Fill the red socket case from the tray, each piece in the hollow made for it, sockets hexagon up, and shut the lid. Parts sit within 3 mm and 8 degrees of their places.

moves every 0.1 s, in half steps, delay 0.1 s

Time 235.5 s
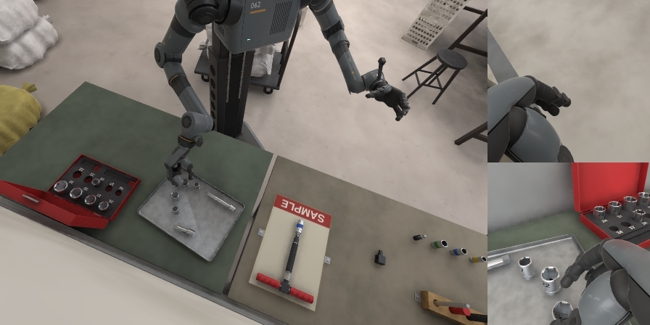C560 R465697333528582449408508462022t517519623i526573625m506544575r487540567e441654451 L639628384431483429427520566096t517513622i529394624m506393625r482393621e624642516

R502532501t500504500i499495500
R500522500t500504500i499495500e499500497
R500510500t500504500i499495500
Rt500504500i499495500
Rt500501500i500498500
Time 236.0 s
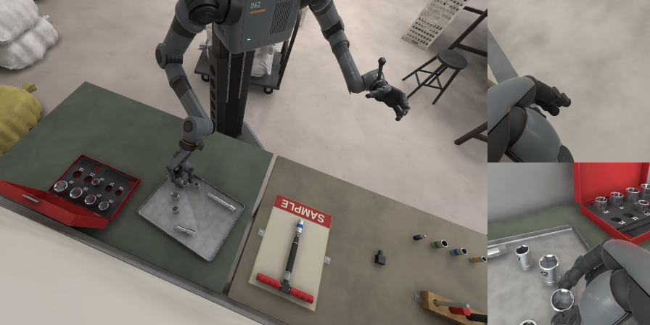C560 R465703333528582449408508462014t517525624i525566625m506544575r487540567e442654451 L639628384431483429427520566096t517513622i529394623m506393625r482393621e624642516

Rt501505499i500495498m500500499r500500499
Rt501509498i499491497m500500497r500500497
Rt501510498i499490497
Rt501511498i499489497m500500497r500500497
Rm500500497r500500497
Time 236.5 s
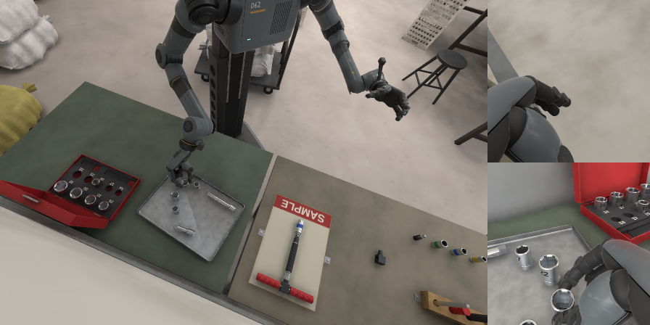C560 R465703333528582449408508462012t516526623i525564625m506544572r487540563e442654451 L639628384431483429427520566096t517513622i529394624m506393625r482393621e624642516

R500486500m500500497r500500497
R497464501m500500497r500500497
R471456507500502500500
R436464519500506500500t503510498m500500497r500501497
R410478527500508500500e467466538
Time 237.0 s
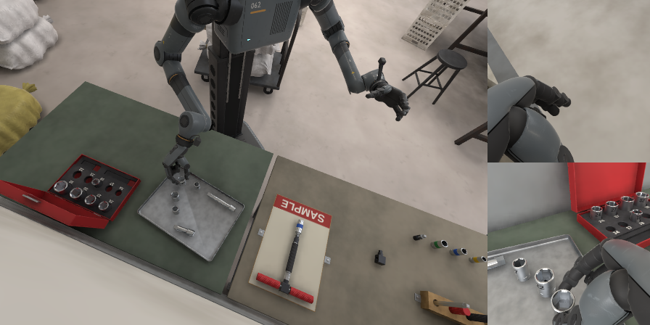C560 R458696335527582449407508464012t515526624i525564625m506544567r487541559e439651454 L639629384431483429427520566096t517513622i529394623m506393625r482393621e624642516

R399490529500510500500m500500497r500501498e468462541
R394496529498510499500e476464542
R394500529500512500500e481466540
R396500530500514500500m500501499r500501499e486470533
R396498530500514500500e488470530
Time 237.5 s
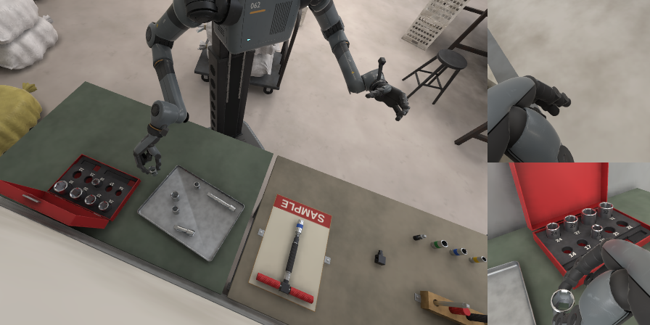C560 R432694342523581447404509473012t516526624i525564625m506544564r487542557e433643463 L639628384431483429427520566096t517513622i529394624m506393625r482393621e624642516

R394500529500514500500e486472522
R393500527499514502500e485476515
R395500517499512502500
R391498506500512500500
R394498490500512500500e475486472
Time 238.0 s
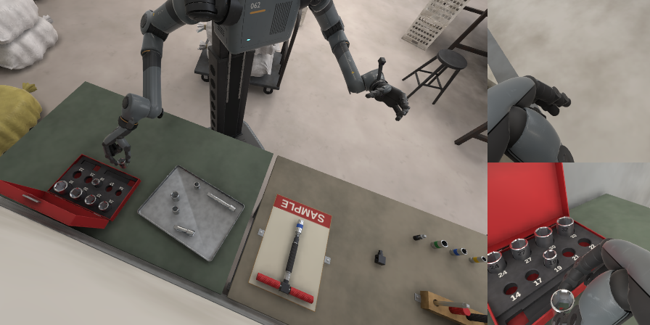C560 R400694348516581444401509485012t516526624i525564625m506545564r486543556e427635468 L639628384431483429427520566096t517513622i529394624m506393625r482393621e624643516

R396498474502512501500e472492453
R408500457502512501500e474500439
R424502444499510502500e478506428
R444508446499508502500e487508434
R466516462
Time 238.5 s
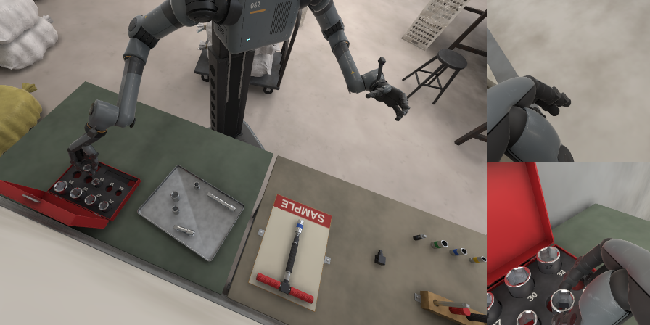C560 R376695337511581442401509495012t516526624i525564625m506545564r486543556e421635451 L639628384431483429427520566096t517513622i529394623m506393625r482393621e624642516

R484516480502502501500
hold
R500500500
hold
hold
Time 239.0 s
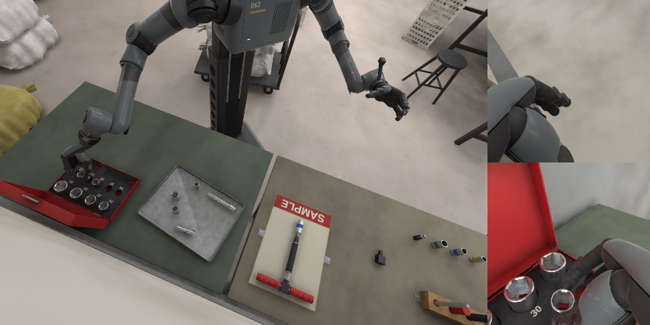C560 R374697334510581443400509496012t516526624i525564625m506545564r486543556e421636447 L639628384431483429427520566096t517513622i529394623m506393625r482393621e624642516

R502502501
R503504499502500496500
R503506499t504511497
R503506499
R502508501
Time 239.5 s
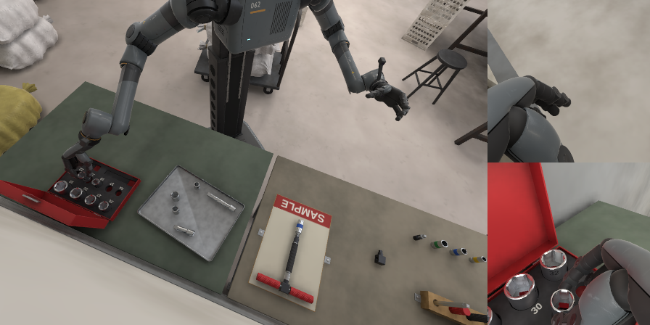C560 R374698334511582443401511496012t517526623i525564625m506545564r486543556e421636447 L639628384431483429427520566096t517513622i529394623m506393625r482393621e624642516

R500510500
R500512500
R502512501
R502510501
R500510500
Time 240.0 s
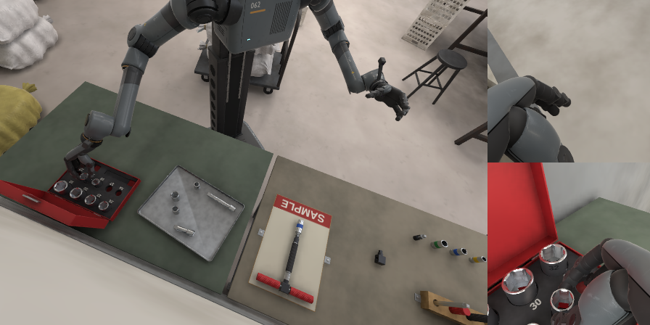C560 R374701334511582443401511496012t517526623i525564625m506545564r486543556e422638446 L639628384431483429427520566096t517513622i529394623m506393625r482393621e624642516

R500506500
Rt502510498
hold
hold
hold
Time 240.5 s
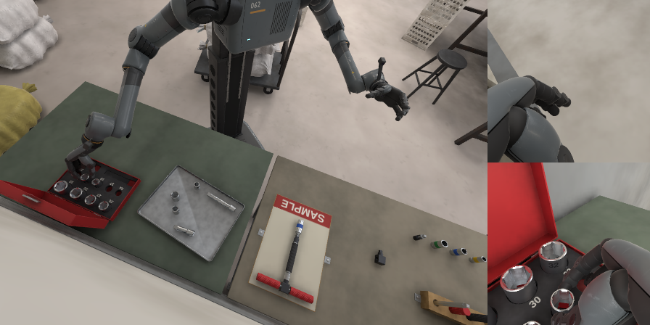C560 R374702334511582443401511496012t517526623i525564625m506545564r486543556e422638445 L639628384431483429427520566096t517513622i529394623m506393625r482393621e624642516

R500500500t502510498i499490497
R500502500t501505499i500495499
R500504500t500499500i500501500
hold
Rt500499500i500502500
Rt500498500i500502500
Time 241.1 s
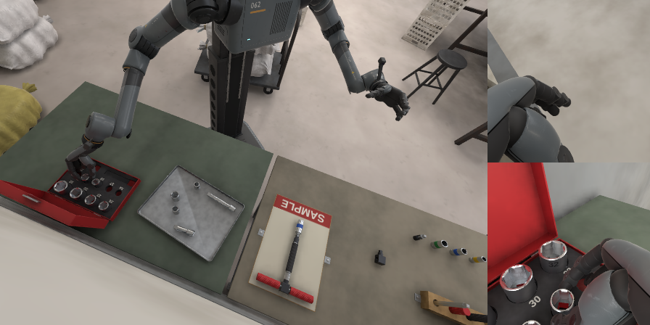C560 R374703334511582443401511496015t517524623i525566625m506545564r486543556e423639445 L639628384431483429427520566096t517513622i529394624m506393625r482393621e624642516

Rt500497500i500503500
Rt500496500i500503500
Rt500498500i500504500m500499505r500498504
R500498500t501500500i500502500m500498507r500499505
R500480500t500496500i500506500m500499507r500499505
R504456500t500495500m500500506r500499506
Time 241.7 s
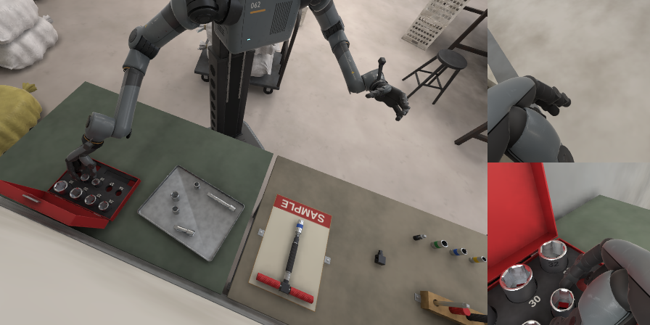C560 R374702334511582443401511496020t517521623i526571625m506543569r487541560e422638446 L639628384431483429427520566096t517513622i529394624m506393625r482393621e624642516

R533452494r500499505e490484518
R570462488i500502500e500498515
R593476485m500500501r500500502e511514509
R603490482497500501500m500500501e521524502
R606498480e523528497
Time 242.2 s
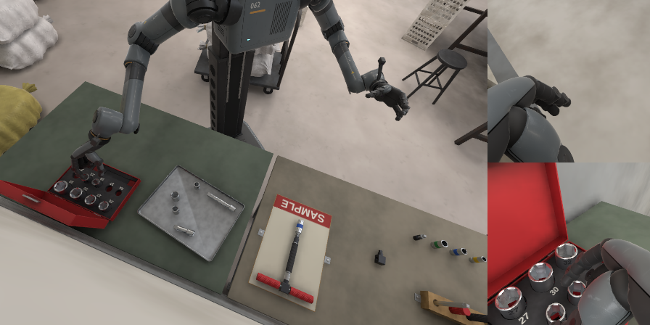C560 R387693332511582443401511496027t517516623i526576625m506543574r487540566e422638449 L639628384431483429427520566096t517513622i529394623m506393625r482393621e624643516

R608502480e524528490
R605502481e523528486
R605500483e525528482
R607500484499498502500e526530479
R607500482e529530473
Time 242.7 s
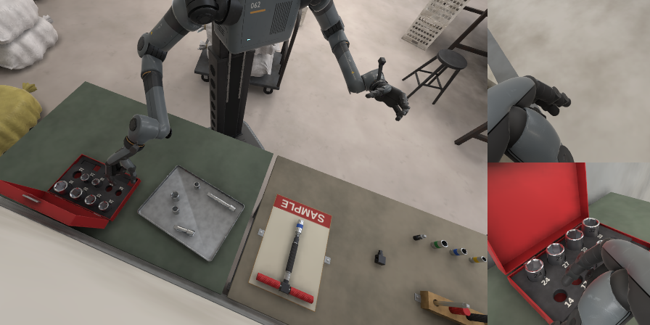C560 R417693327510581443401510496027t517516623i526576625m506543575r487540567e429645446 L639628384431483429427520566096t517513622i529394623m506393625r482393621e624642516

R605500481e533530468
R605500481498500499500e535528467
R600502484e536528465
R593506485e536526465
R573510487500498500500
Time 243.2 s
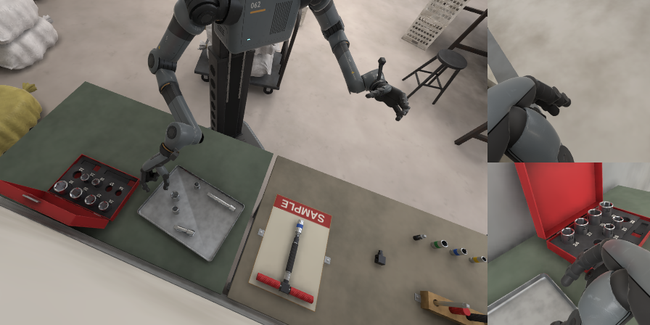C560 R446693322509581442400509496027t517516623i526576625m506543575r487540567e438654437 L639628384431483429427520566096t517513622i529394624m506393625r482393621e624642516

R549516492
R523514497
R507504499
hold
hold
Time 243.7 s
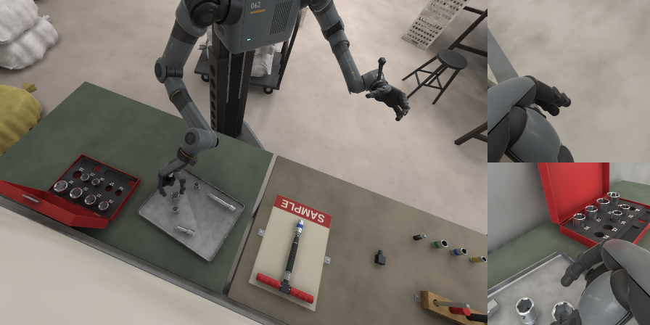C560 R458695320510581442400509495027t517516623i526576625m506543575r487540567e444657432 L639628384431483429427520566096t517513622i529394623m506393625r482393621e624642516

R501514503t500502500i500498500
R501528503t500505500i499494500
R502534501499500502500
R502530501t500504500i499494500
R500518500t500504500i499494500
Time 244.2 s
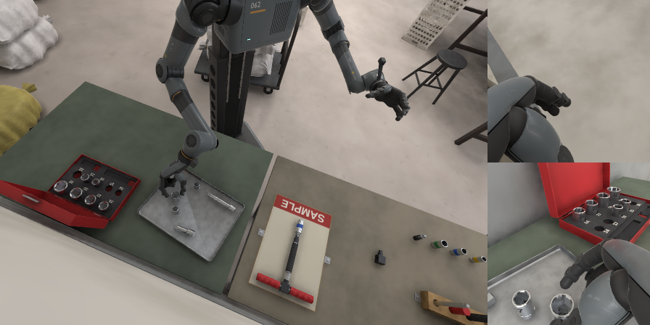C560 R458700320509581441400508495021t517520623i526571625m506543575r487540567e445658433 L639628384431483429427520566096t517513622i529394624m506393625r482393621e624642516

Rt500504500i499494500
Rt500504500i499494500
Rt500501500i500499500
Rt501503499i500495498
Rt501507498i499492497m500500497r500500497
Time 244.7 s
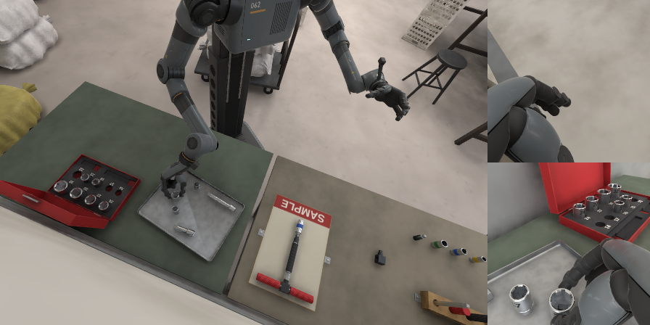C560 R458703320509580441400508495015t516523624i525566626m506543575r487540567e445658433 L639628384431483429427520566096t517513622i529394624m506393625r482393621e624642516

Rt501511498i499489497
Rm500500497r500500497
R499496502m500500497r500500497
R499478502t502510498m500500497r500500497e490496498
R493460501m500500497r500500497e487492501
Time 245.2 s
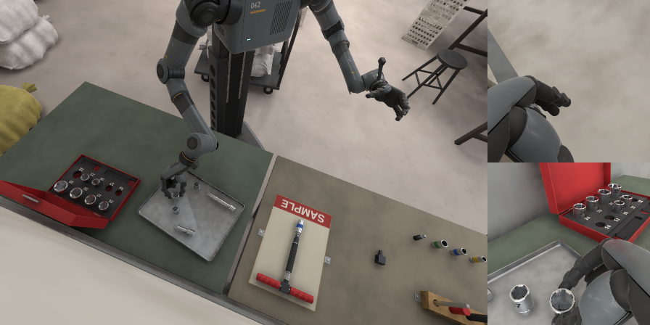C560 R458703321509580441400508495013t515524623i525564625m506544571r487540563e445658433 L639628384431483429427520566096t517513622i529394623m506393625r482393621e624642516

R465460516e476486520
R434470533t503510498m500500497r500501497e462478543
R416482541e457470556
R406492543e460466559
R405498545500502500500i499489497m500500497r500501498e466464561
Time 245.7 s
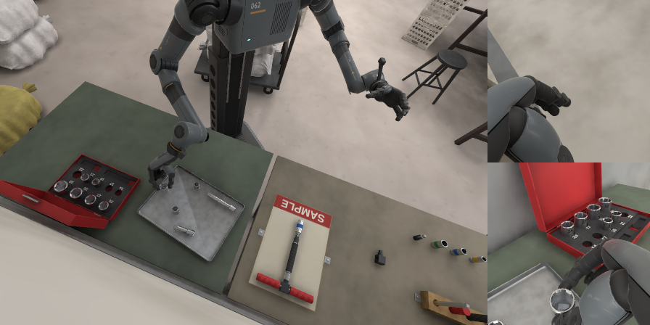C560 R443694328509580441400508495014t516524623i525564625m506544566r487541558e435651444 L639628384431483429427520566096t517513622i529394624m506393625r482393621e624642516

R405498545e469462559
R404498547e472460557
R404498547m500501499r500501500e478460553
R405498545e480460548
R406500543e482462542
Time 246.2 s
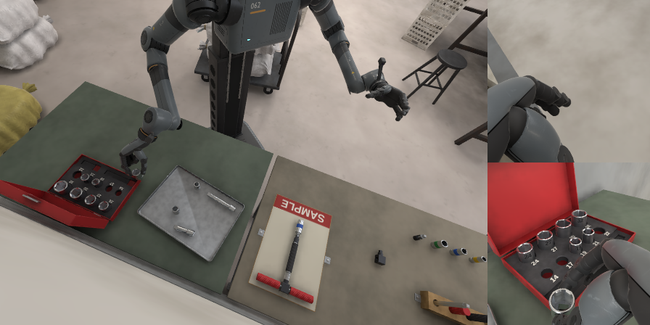C560 R417694340509580441400508495014t516524623i525564625m506544563r486543557e428640460 L639628384431483429427520566096t517513622i529394624m506393625r482393621e624642516

R401500539e483462534
R401498534e484464523
R399498525e481468509
R397500513e478474495
R398498496e473478476
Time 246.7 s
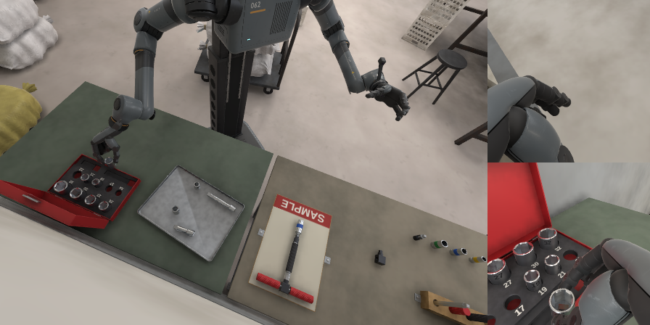C560 R392694348509580441400508495014t516524623i525564625m506545563r486543557e424632465 L639628384431483429427520566096t517513622i529394624m506393625r482393621e624642516

R402500480e471482460
R413502465
R424502459
R447510467
R470516479
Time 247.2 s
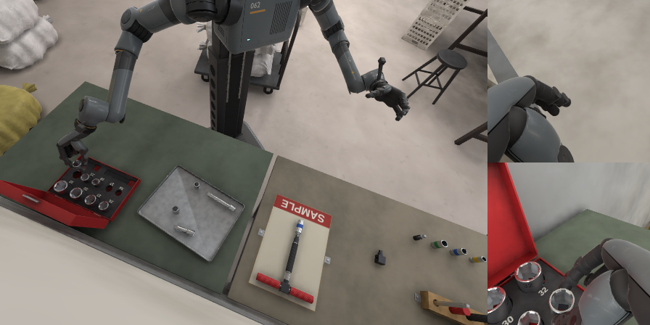C560 R366694342510580441400508495014t516524623i525564625m506545563r486543557e417628453 L639628384431483429427520566096t517513622i529394624m506393625r482393621e624642516

R489512491
hold
R502500501
hold
R500500500502500501500
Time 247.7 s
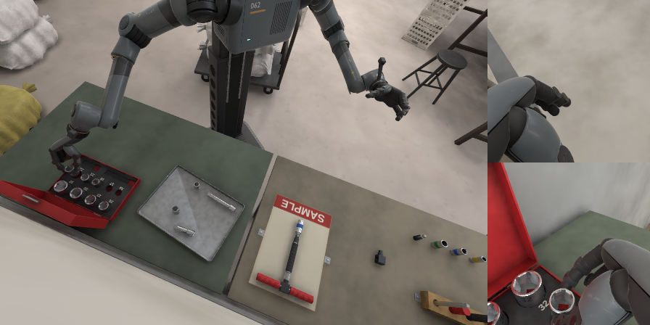C560 R362696339509580441400508496014t516524623i525564625m506545563r486543557e417630448 L639628384431483429427520566096t517513622i529394623m506393625r482393621e624642516

R501502498503500499500
R503504497
R503506497501500498500
R502508501
R500510500
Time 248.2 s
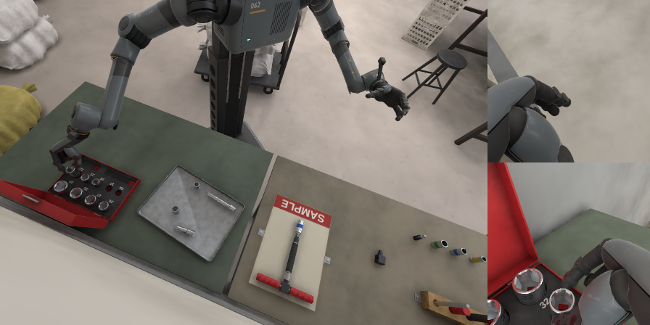C560 R363698338510581442400509496014t516524623i525564625m506545563r486543557e416630447 L639628384431483429427520566096t517513622i529394623m506393625r482393621e624642516

R500510500
R500510500
R502510501
R502510501
R500508500
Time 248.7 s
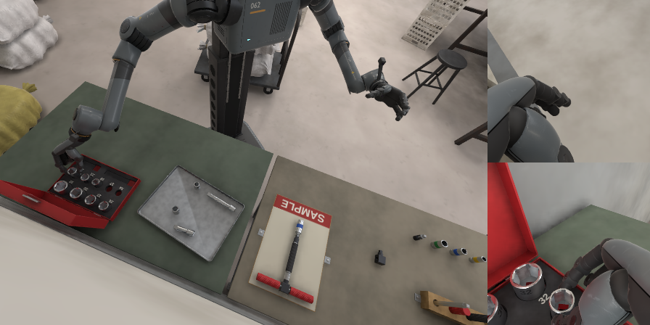C560 R363701338510581442401509496014t516524623i525564625m506545563r486543557e418632446 L639628384431483429427520566096t517513622i529394624m506393625r482393621e624642516

R500506500
hold
hold
Rt504510498
Rt503507499i499492498
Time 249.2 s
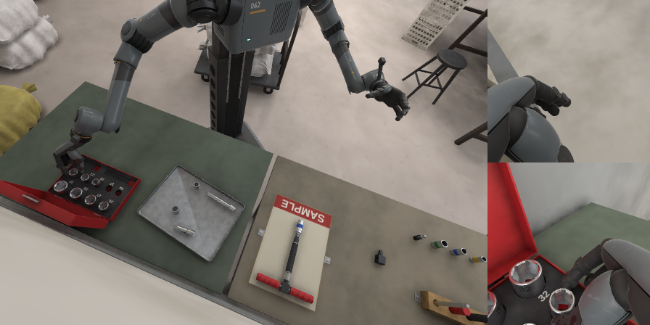C560 R363702338510581442401509496014t516524623i525564625m506545563r486543557e418633446 L639628384431483429427520566096t517513622i529394623m506393625r482393621e624642516

R500500500t501503499i500497499
R500502500t499500500i500501500
Rt499499500i500501500
Rt500498500i500502500
R499502502t500498500i500502500
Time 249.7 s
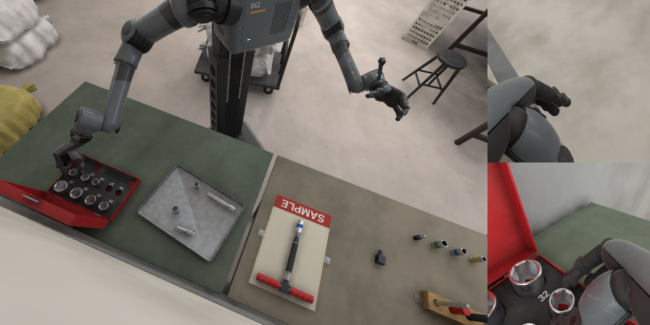C560 R363702338510581442400509496017t516522623i525566625m506545563r486543557e418633445 L639628384431483429427520566096t517513622i529394624m506393625r482393621e624642516

Rt500495500i500506500m500500502r500499501e496494498
R500500500t501497500m500500506r500499505
Rt501500500m500498507r500498506
R500496500m500499507r500498506
R500476500m500500506r500499505
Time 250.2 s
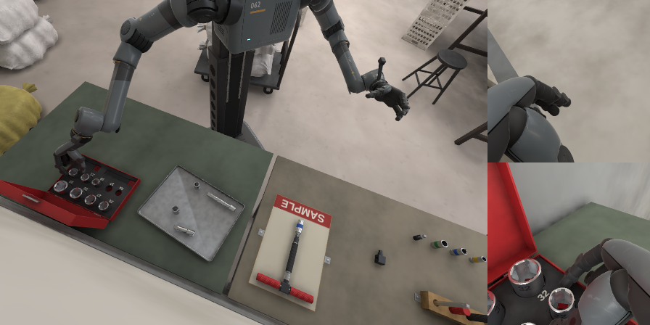C560 R363702338510581442401509496022t517519623i526572625m506543569r487541562e418632445 L639628384431483429427520566096t517513622i529394623m506393625r482393621e624642516

R506458500
R538456498r500500502
R570464495500498500500m500500501
R592476493500496500500e504500526
R601490492500496500500e509508521
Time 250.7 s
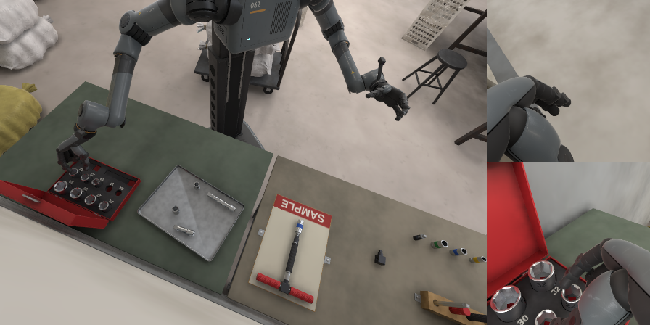C560 R376692338510581442401509494021t517520623i526572625m506544575r487540566e417629452 L639628384431483429427520566096t517513622i529394623m506393625r482393621e624642516

R603500493500496500500e515518515
R602500491501496498500e516520509
R601500492501494498500e515520506
R603502493500494500500e516522503
R603500493500494500500e516524498
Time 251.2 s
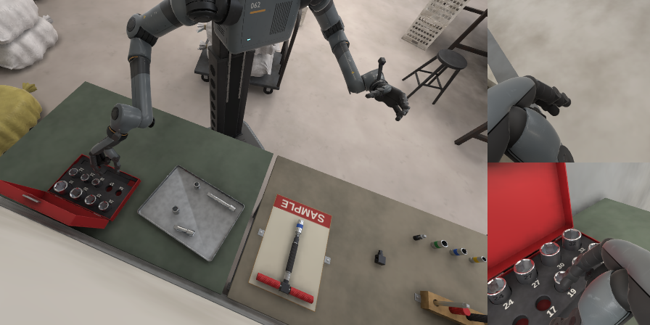C560 R404693336512581443401509491021t517520623i526572625m506544575r487540566e421634455 L639628384431483429427520566096t517513622i529394623m506393625r482393621e624642516

R603500493e516524494
R603500493500496500500e516524487
R601500492500494500500e518526484
R601502492501494498500e520528483
R603502493501494498500e523528477
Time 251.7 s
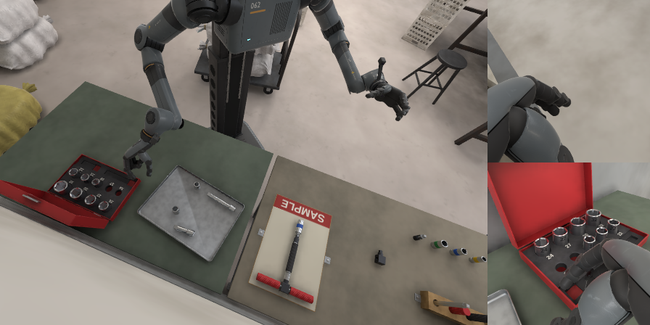C560 R430693335514581444401508487021t517520623i526572625m506544575r487540566e425640452 L639628384431483429427520566096t517513622i529394623m506393625r482393621e624642516

R603500493e524530473
R602500495500496500500e526532470
R602500495500494500500e529532467
R600500494e534534465
R596502493501496498500e537532463
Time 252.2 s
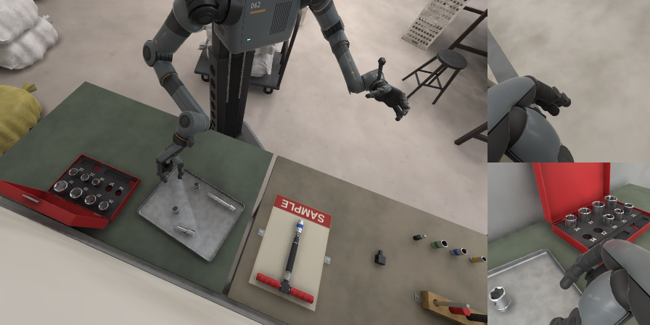C560 R458693333517582445402508483021t517520623i526572625m506544575r487540566e432649445 L639628384431483429427520566096t517513622i529394624m506393625r482393621e624642516

R587506493e536528465
R564514497502496501500
R539516499
R518510499
R504504500
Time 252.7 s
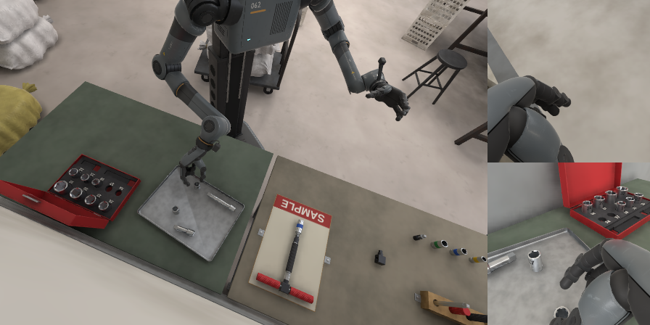C560 R476696332518582446402508481021t517520623i526572625m506544575r487540566e441656437 L639628384431483429427520566096t517513622i529394623m506393625r482393621e624642516

hold
hold
R501514503t500502500i500495499
R501528503t500505500i499493499
R502532501
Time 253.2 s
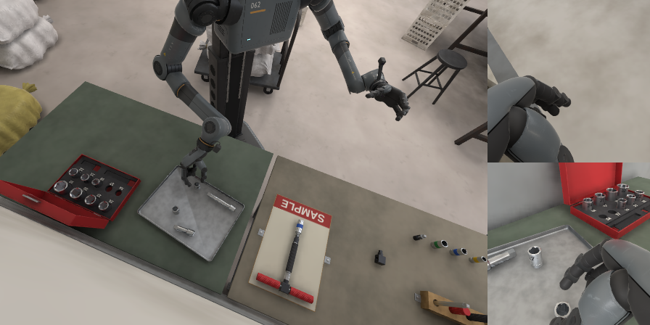C560 R477698332518582446402509481019t517521623i526570625m506544575r487540566e442656437 L639628384431483429427520566096t517513622i529394623m506393625r482393621e624642516

R500530500t500504500i500496500
R500518500t500503500i500496500
Rt500503500i500496500
Rt500504500i500496500
Rt500504500i500496500
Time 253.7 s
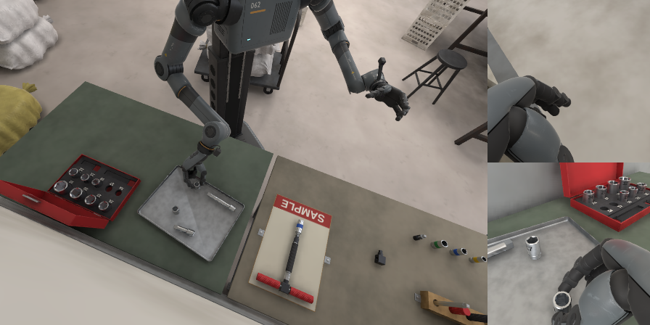C560 R477703332518582446402509481010t517527623i525563625m506544575r487540566e443657437 L639628384431483429427520566096t517513622i529394623m506393625r482393621e624642516

Rt500501500i500498500
Rt501505499i500495498m500500499r500500499
Rt501509498i499491497m500500497r500500497
Rt501510497
R500496500t501511497i499490497m500500497r500500497
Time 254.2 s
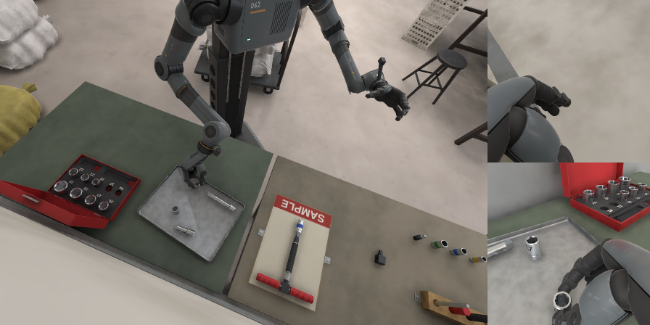C560 R477703332518582446402509481007t516529623i525561625m506544572r487540564e443657437 L639628384431483429427520566096t517513622i529394623m506393625r482393621e624642516

R500478500m500500497r500500497e491496496
R492458499m500500497r500500497
R459460494500504500500t503509498m500500497r500500497
R424472490500508500500
R403484488500512500500m500500497r500501497e469478513
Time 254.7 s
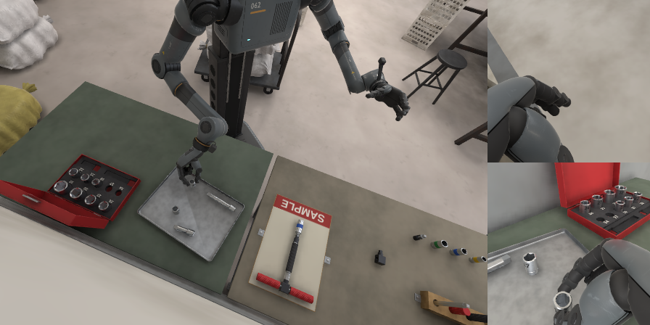C560 R468695331517582445402509483007t516529623i525561625m506544568r487540560e439654439 L639628384431483429427520566096t517513622i529394623m506393625r482393621e624643516

R393492486500516500500e470478509
R393498486500516500500m500500497e477482508
R393500486499518502500m500501498r500501499e482484506
R395498486499518502500e485486500
R393498486500518500500e484488496
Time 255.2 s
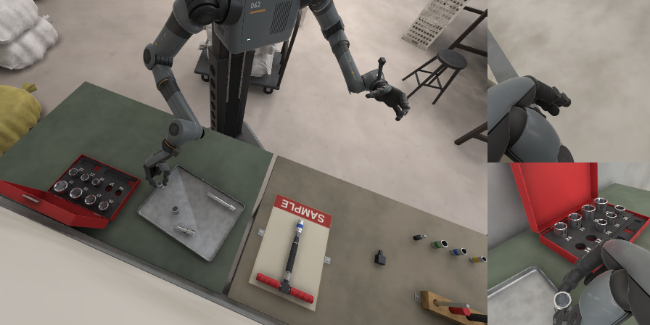C560 R441694327509582443400509497007t516529623i525561625m506544564r487542557e433650440 L639628384431483429427520566096t517513622i529394623m506393625r482393621e624642516

R393500486500518500500e486490492
R395500486499516502500e488490488
R401502487499514502500e488490486
R412504487500512500500e489490485
R434510492500508500500
